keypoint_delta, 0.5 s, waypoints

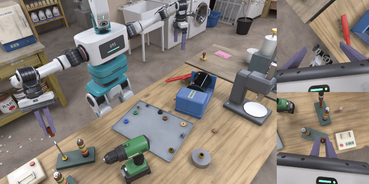R -442 614 512, 15 91 -39, -93 0 -37, 17. L 239 602 1230, 0 100 0, 21 0 -98, 128. Base. Camera 832, -6 64 77, 100 9 0

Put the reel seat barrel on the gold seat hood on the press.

R510509478496499498505499502 L500500500 B500500500
